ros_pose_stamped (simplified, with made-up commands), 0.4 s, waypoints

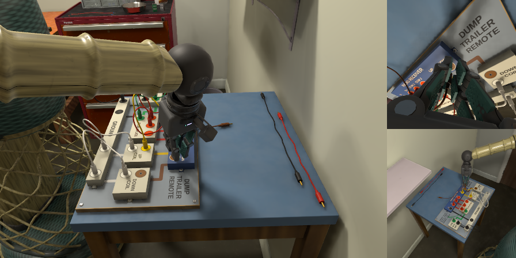R 681 -207 83, -22 24 -95, -73 -69 -1, 10. Camera 850 -690 493, -21 79 -58, 97 23 -3
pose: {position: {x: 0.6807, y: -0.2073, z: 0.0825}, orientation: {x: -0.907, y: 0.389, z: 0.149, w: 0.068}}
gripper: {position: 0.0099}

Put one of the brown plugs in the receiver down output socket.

pose: {position: {x: 0.6815, y: -0.2057, z: 0.0726}, orientation: {x: -0.907, y: 0.389, z: 0.149, w: 0.068}}
gripper: {position: 0.0000}
